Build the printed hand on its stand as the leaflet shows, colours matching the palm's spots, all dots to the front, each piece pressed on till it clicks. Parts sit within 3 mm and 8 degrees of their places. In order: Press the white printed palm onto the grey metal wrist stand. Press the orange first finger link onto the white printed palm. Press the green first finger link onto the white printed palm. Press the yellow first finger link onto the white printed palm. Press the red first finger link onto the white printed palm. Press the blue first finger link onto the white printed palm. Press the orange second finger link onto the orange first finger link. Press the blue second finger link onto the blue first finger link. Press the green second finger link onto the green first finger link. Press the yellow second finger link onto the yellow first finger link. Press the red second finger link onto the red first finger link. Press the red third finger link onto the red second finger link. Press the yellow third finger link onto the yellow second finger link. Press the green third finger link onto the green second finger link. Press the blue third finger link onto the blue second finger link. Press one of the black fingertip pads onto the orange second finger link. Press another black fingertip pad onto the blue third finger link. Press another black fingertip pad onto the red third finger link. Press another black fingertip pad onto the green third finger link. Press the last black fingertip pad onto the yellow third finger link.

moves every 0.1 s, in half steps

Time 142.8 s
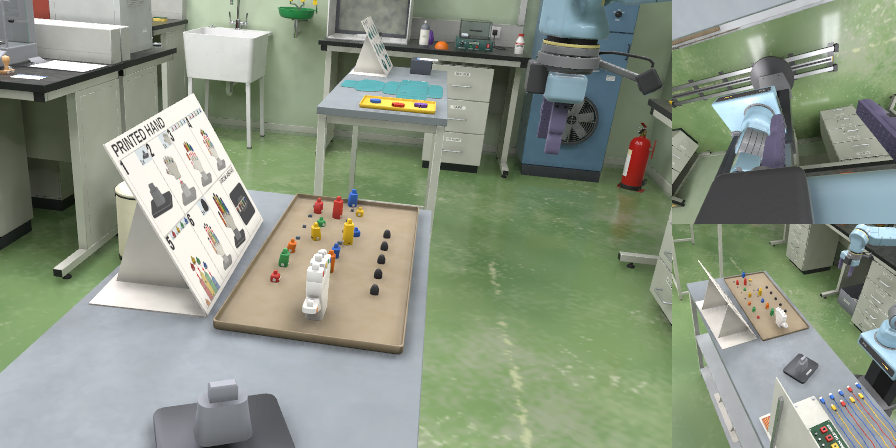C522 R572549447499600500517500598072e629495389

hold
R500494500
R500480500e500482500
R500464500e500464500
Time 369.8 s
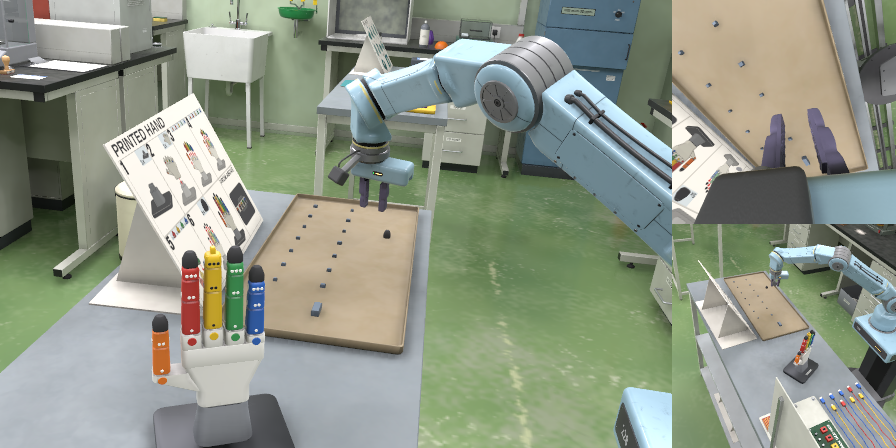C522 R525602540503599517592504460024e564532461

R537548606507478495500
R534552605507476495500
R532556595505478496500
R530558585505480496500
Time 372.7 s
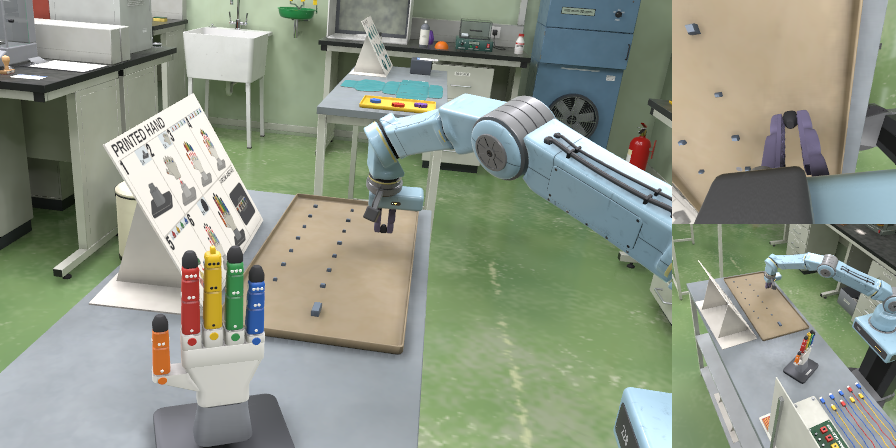C522 R533622561502597523600499494013e570554482

R465458400495474498500
R460454393495468498500
R461452395494466496500
R462454397494466496500
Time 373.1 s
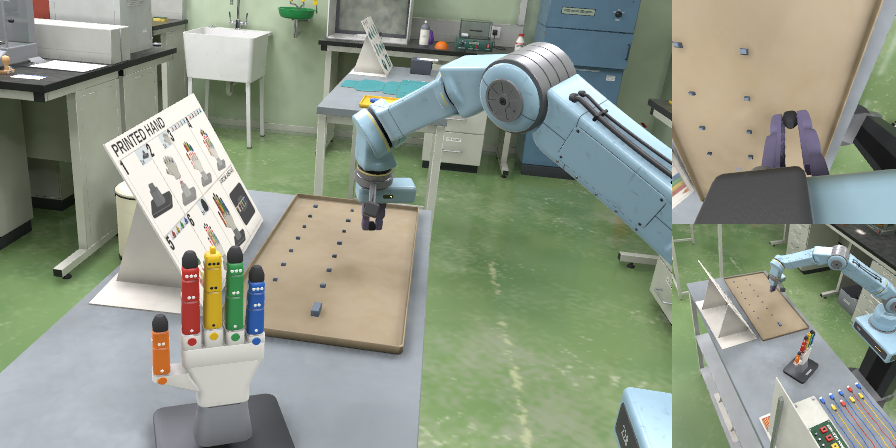C522 R525612538499598520598498518013e567534467

R462452397492464497500
R462450397493462499500
R460450397496462500500
R461452395496462500500
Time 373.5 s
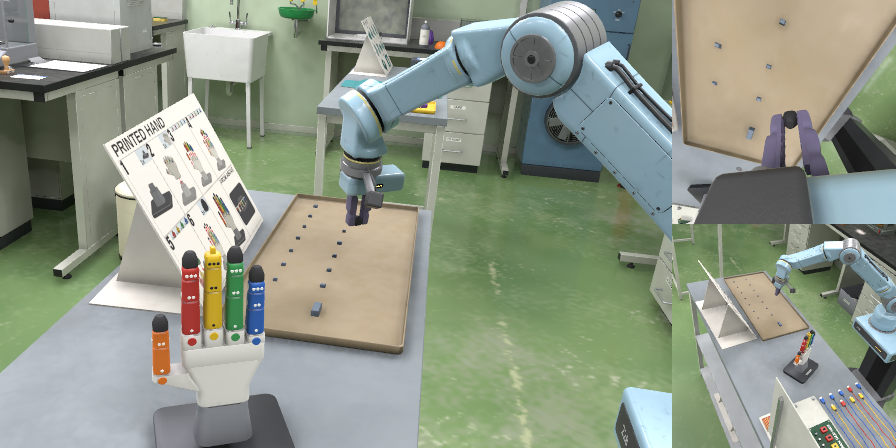C522 R516601515495599515589498545013e569520454

R462452397495462498500
R463452398496460500500
R462452397496460502500
R462452397496462502500
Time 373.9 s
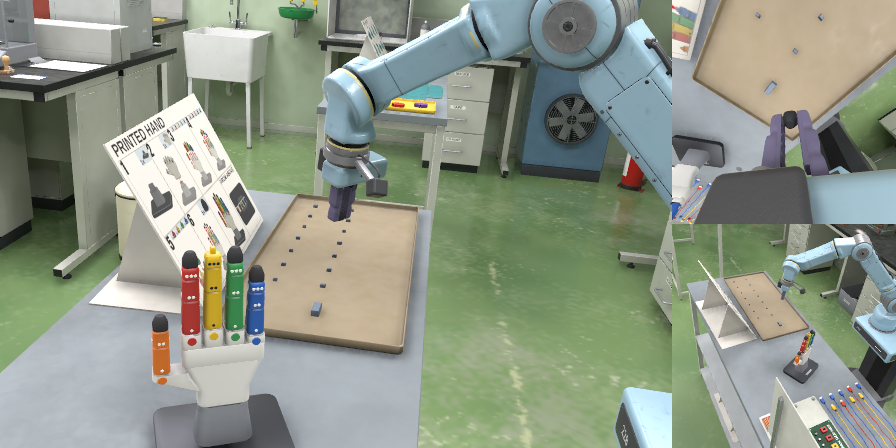C522 R508591492491599510572500570013e572510443

R461452395496460502500
R459454396496460502500
R461454395499460503500
R460456393499462503500
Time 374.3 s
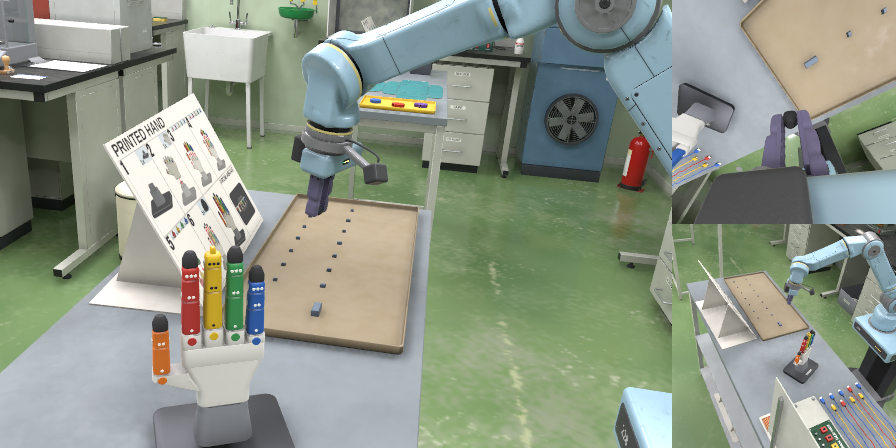C522 R499580468487599505547502588013e575504433

R460456393499462503500
R461460395500460504500
R460460393498460505500
R462462392498460505500
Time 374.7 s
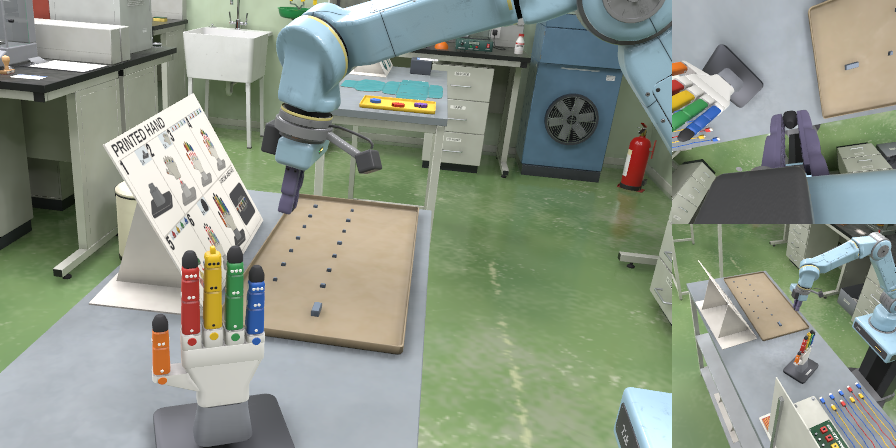C522 R491571444483599500518503598013e575502425

R460464393501460506500
R460468391501462506500
R460472391501462506500
R460478393501462508500
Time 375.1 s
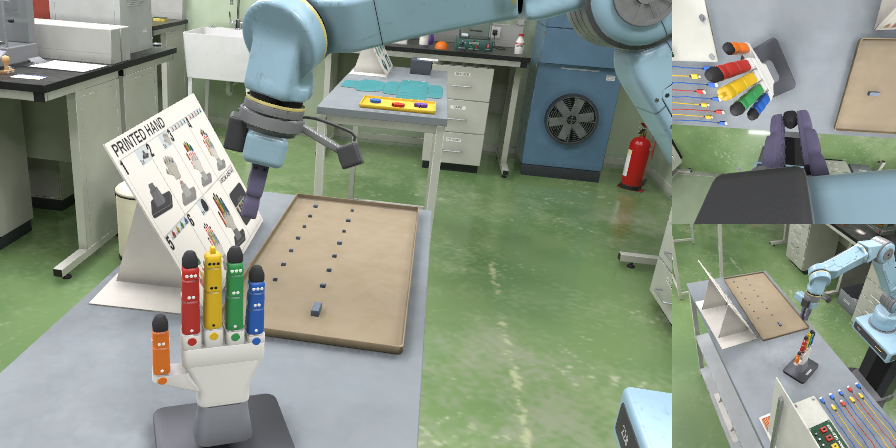C522 R482564420479598496488502599013e573502418

R462482397501464508500
R471488419501472506500
R480498450502482504500
R490498476
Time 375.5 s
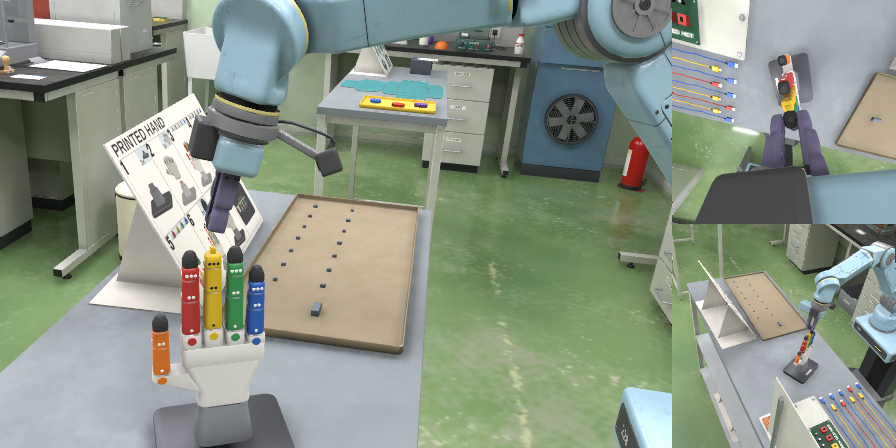C522 R476562405476597493470500595013e569505413

hold
hold
hold
R500514500498500501500
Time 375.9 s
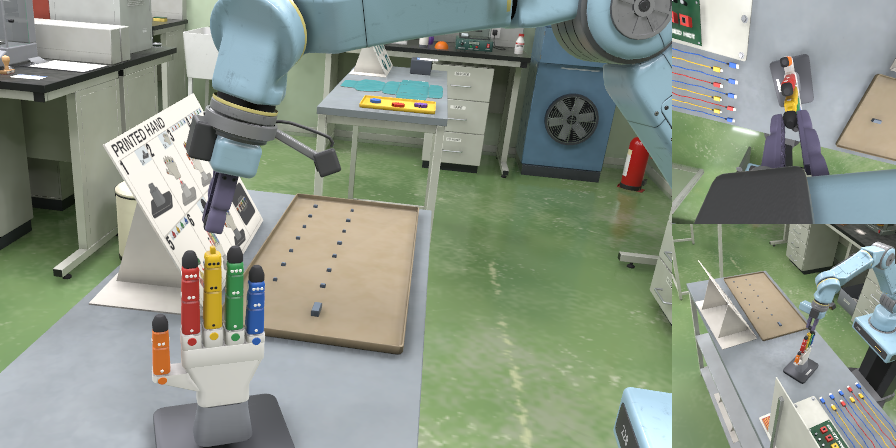C522 R476563405476597492470500595013e568505413

R500526500
R501522502
R500512500
R502508499
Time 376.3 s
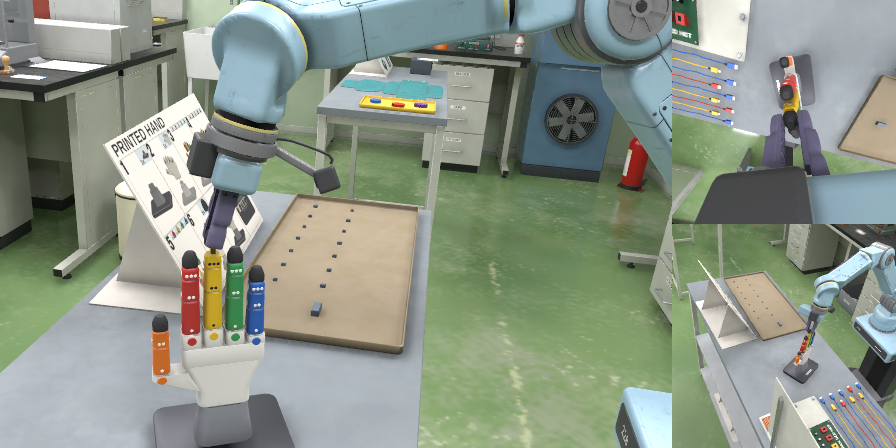C522 R476567405476597492470501595014e568506413

R500510500
R500514500
R500518500
R497518499
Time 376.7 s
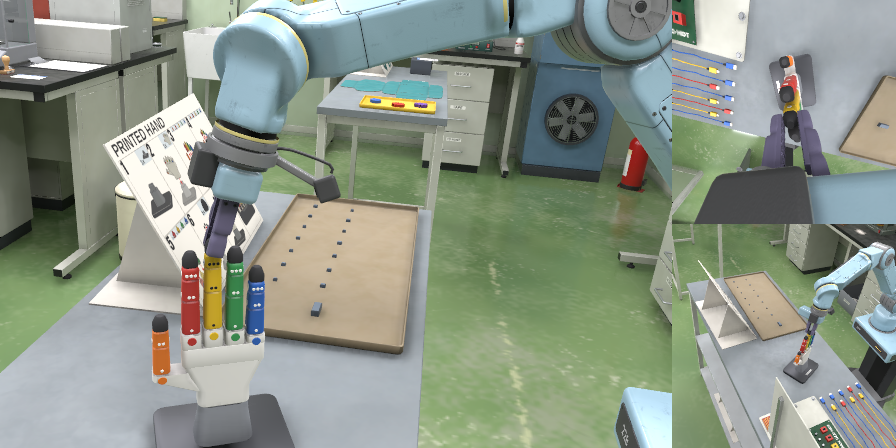C522 R476569405475597492470500595014e568506413

R496522500
R496524500
R497522499
R498510501
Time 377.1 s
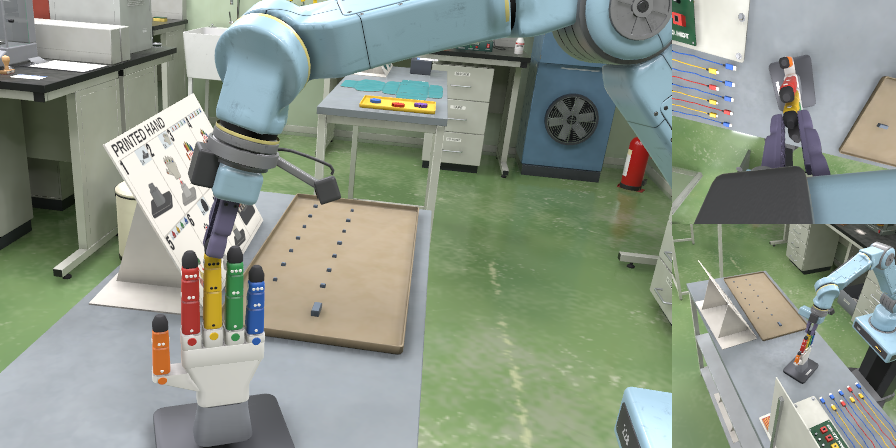C522 R476569405475596492470500595014e568506413

R498496501
R498494501
R500494500
hold
hold
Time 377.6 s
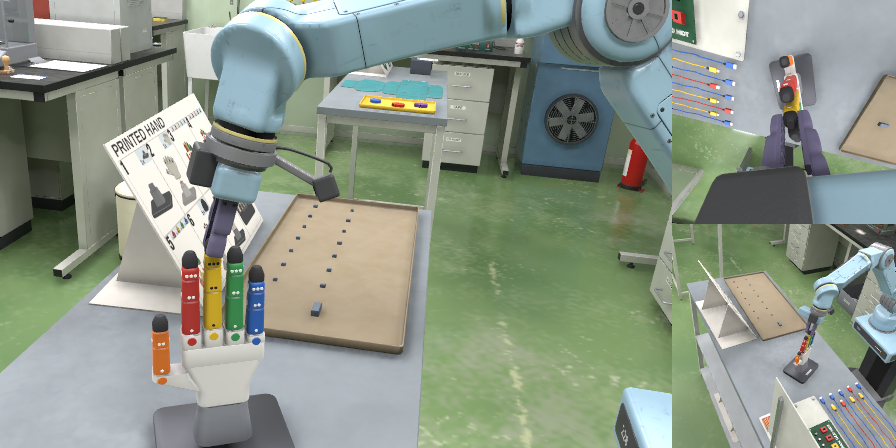C522 R476569405476597492470501595014e568506413

R500494500500498500510
hold
hold
hold
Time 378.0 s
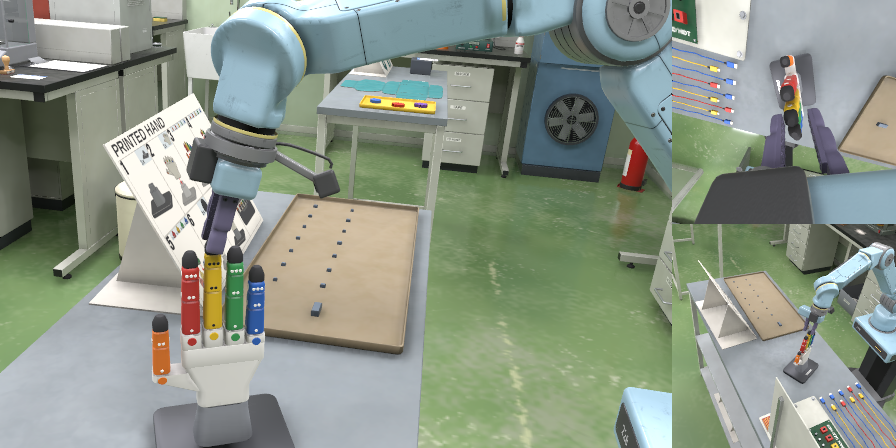C522 R476568405476597491469501595024e568506413

R500500500
R503498497
R505494496500500500515
R506488498
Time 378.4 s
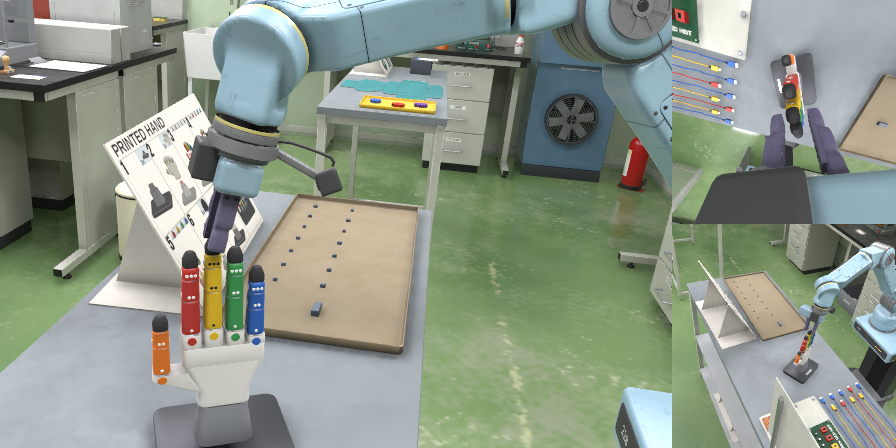C522 R477567404476597492469501595026e568505413

R518478501501500497500
R538462503503500492500
R564448503504500485500
R582446504507500480500
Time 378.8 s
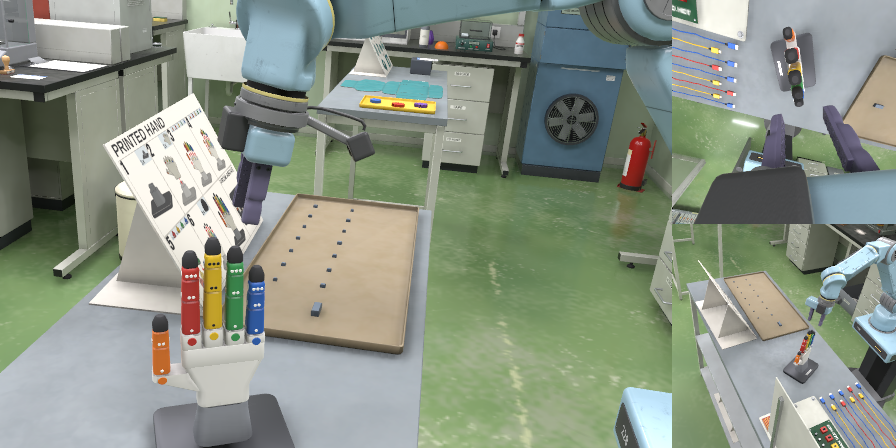C522 R487558405484599494470501595039e574501412

R591454504508500479500
R590464502508500479500
R575476502507500482500
R551488502505500487500
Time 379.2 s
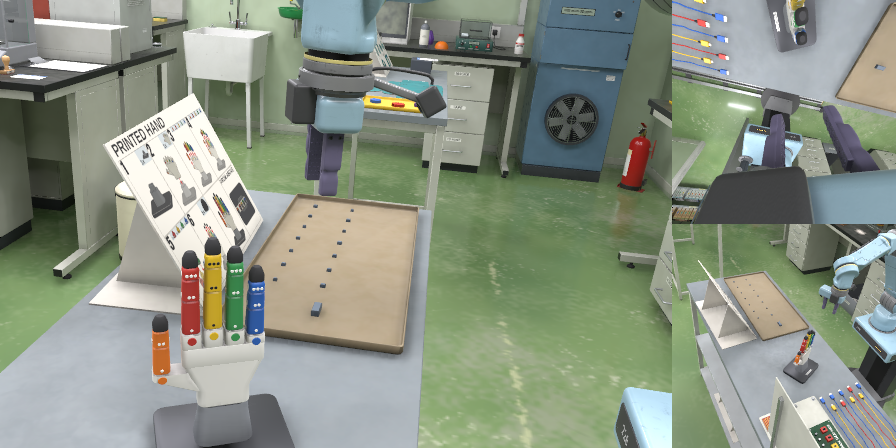C522 R505551405497600499470500595039e585494410

R529496501503500492500
R512500502
R503500501
hold
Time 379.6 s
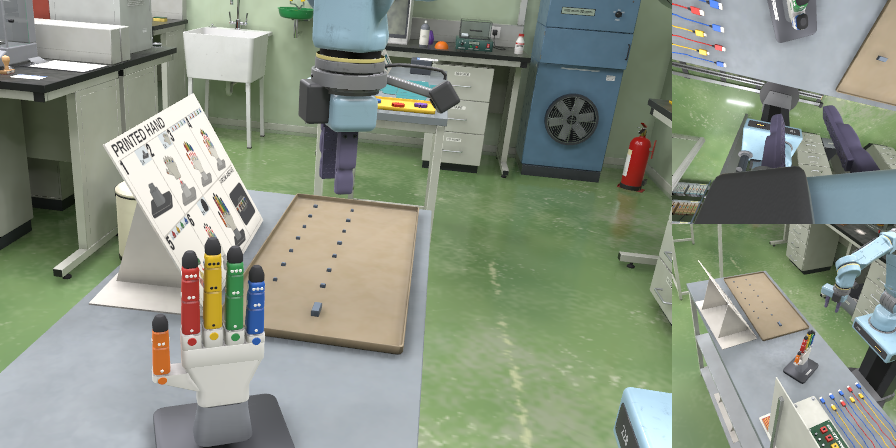C522 R507551405500600500470500595039e588492410

hold
hold
hold
hold
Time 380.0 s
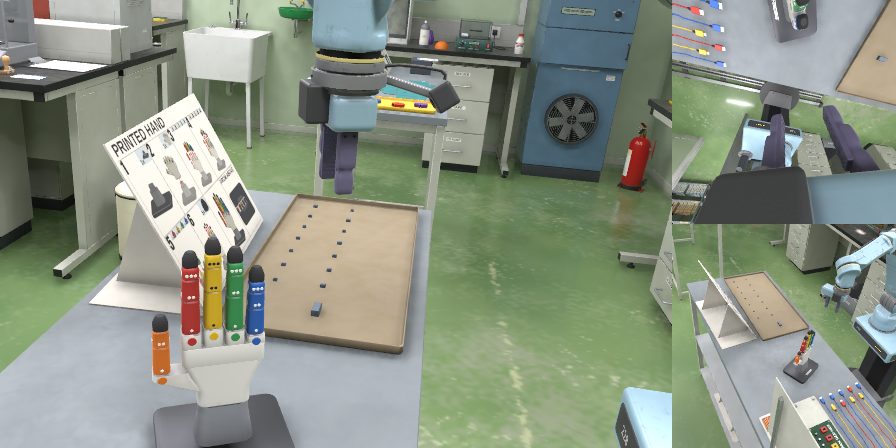C522 R507551405500600500470500595039e588492410

hold
hold
hold
hold
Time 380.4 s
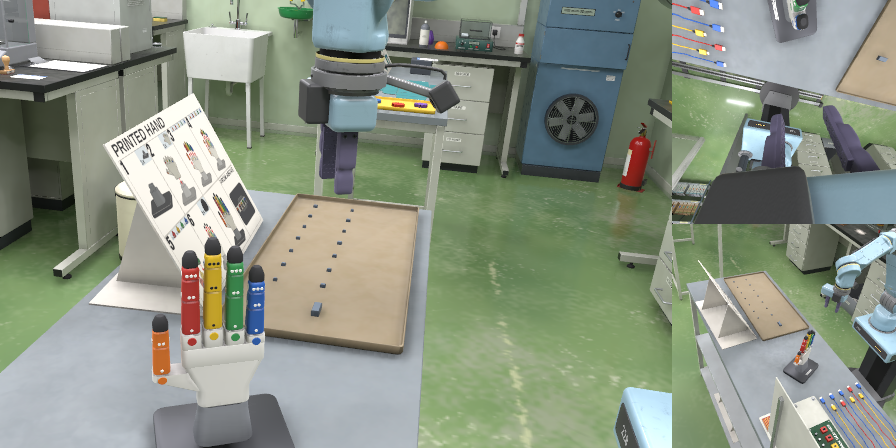C522 R507551405500600500470500595039e588492410

done
